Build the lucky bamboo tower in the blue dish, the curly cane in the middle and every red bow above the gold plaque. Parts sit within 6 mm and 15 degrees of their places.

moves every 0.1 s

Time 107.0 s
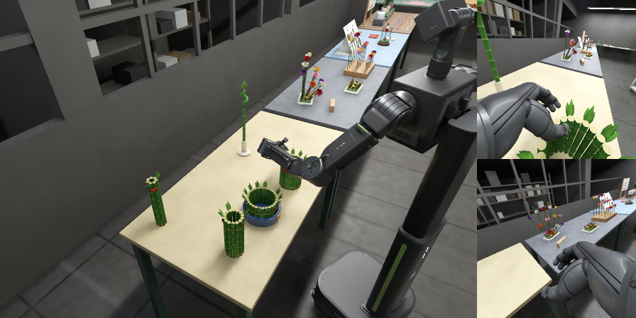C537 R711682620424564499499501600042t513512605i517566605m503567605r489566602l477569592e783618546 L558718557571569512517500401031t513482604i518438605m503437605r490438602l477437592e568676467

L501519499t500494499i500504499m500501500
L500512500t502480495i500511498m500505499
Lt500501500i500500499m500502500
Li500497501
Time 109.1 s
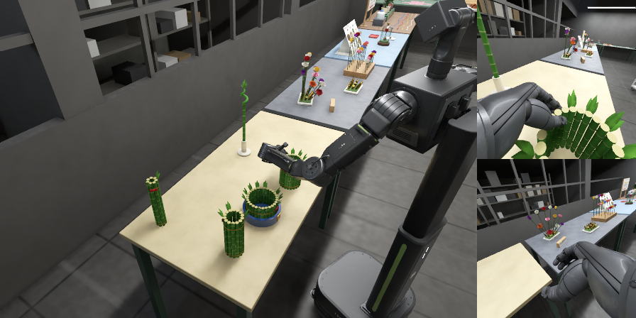C537 R711682620424564499499501600042t513512605i517566605m503567605r489566602l477569592e783618546 L558723557570570513517500401007t514469606i518448607m503449607r491453602l477438592e569677469

L499477497499499500500t497486493r499507497
L493463492499492500500t497485492r500508496
L486454485500486500500t500477489i500507498r501510495
L482452479500480500500t503471487r502512494e491476452
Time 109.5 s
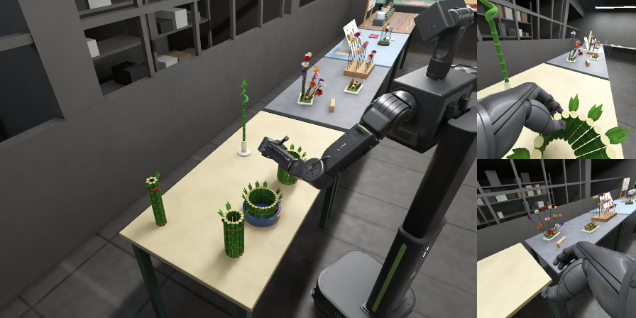C537 R711682620424564499499501600042t513512605i517566605m503567605r489566602l477569592e783618546 L555712554569570519526500404008t510473605i518452606m503451607r488454602l476438592e568674462

L481453475500477500500
L481457474500476499500
L482459474500475499500
L482462473500475499500
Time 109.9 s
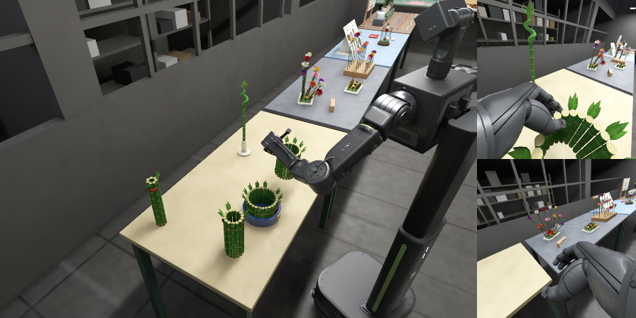C537 R711682620424564499499501600042t513512605i517566605m503567605r489566602l477569592e783618546 L548698547561571537552500414008t511472605i518452607m503451607r488454601l476438592e565665446

L483464472500475499500
L483467471500476500500
L483469471500476500500
L484471470501476500500e511470466
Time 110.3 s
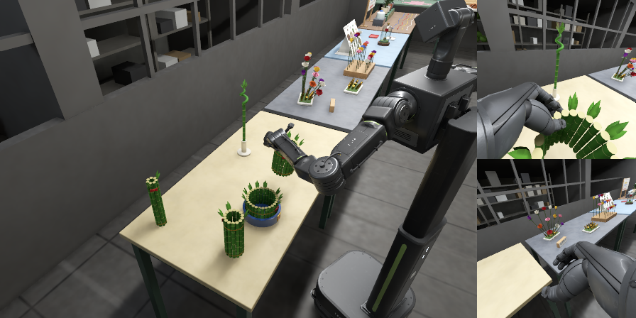C537 R711682620424564499499501600042t513512605i517566605m503567605r489566602l477569592e783618546 L541688538548571552573501432008t511472605i518452607m503451607r488454601l476438592e565651432

L484473469501476499500
L482477466500476499500
L480481462500475500500
L478486459499474500500
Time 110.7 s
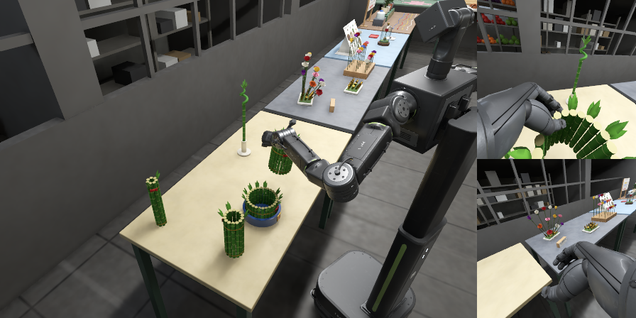C537 R711682620424564499499501600042t513512605i517566605m503567605r489566602l477569592e783618546 L535680528533570563588501453008t511472605i518452607m503451607r488455601l476438592e572650422

L477490457499474500500
L478494456499474500500
L478498456500474500500
L479502455500473500500
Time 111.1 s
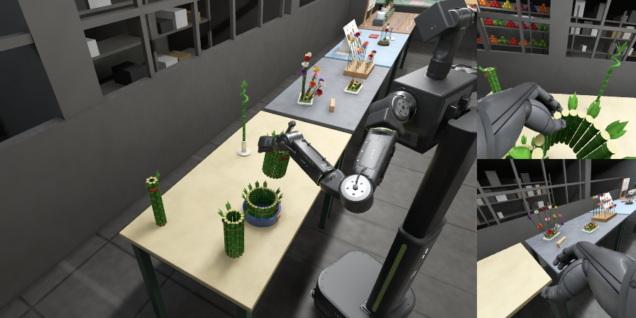C537 R711682620424564499499501600042t513512605i517566605m503567605r489566602l477569592e783618546 L527678515513570570598502479008t511472605i518452607m503451607r488455601l476438592e584658418

L480506455500473499500
L480509455499473499500e532521500
L480512455499474499500e530520502
L481515456499475500500e528520505
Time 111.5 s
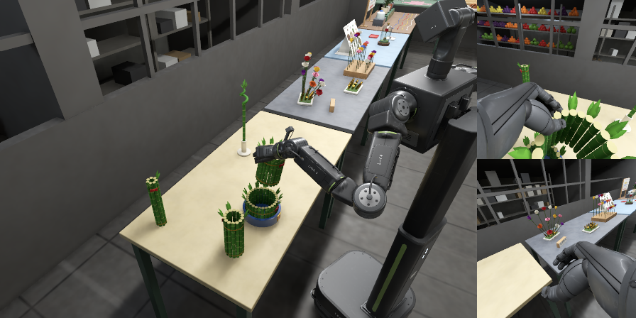C537 R711682620424564499499501600042t513512605i517566605m503567605r489566602l477569592e783617546 L520680502493570571600502508008t511472605i518452607m503451607r488455601l476438592e595664417

L482518458500476499500e526522507
L485519462500479499500e523520509
L487519468500482499500e518518509
L490517475500486499500e514514508
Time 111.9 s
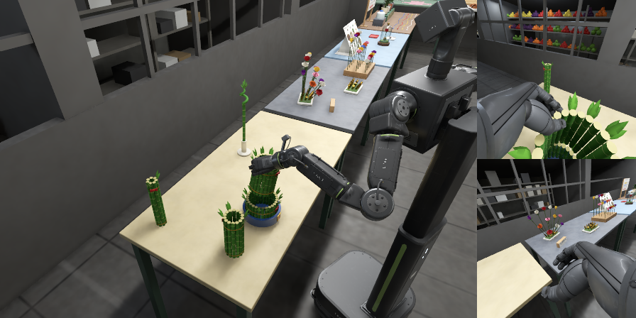C537 R711682620424564499499501600042t513512605i517566605m503567605r489566602l477569592e783617546 L514685490478570568596503529008t511472605i518452607m503451607r488455601l476438592e602670419

L493514481500489499500e510511507
L496510488
hold
hold
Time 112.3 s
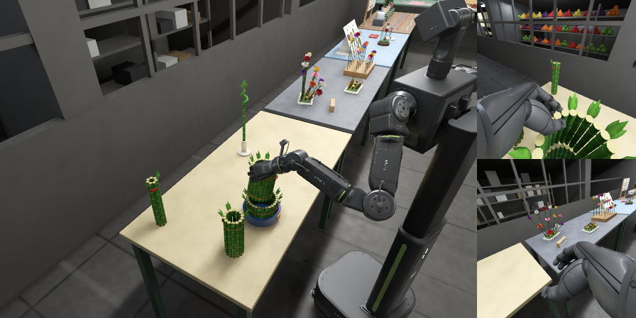C537 R711682620424564499499501600042t513512605i517566605m503567605r489566602l477569592e783618546 L513688486473570566593502536008t511472605i518452607m503451607r488455601l476438592e605673420

hold
hold
hold
L499502500501499496500
L498504501501498492500
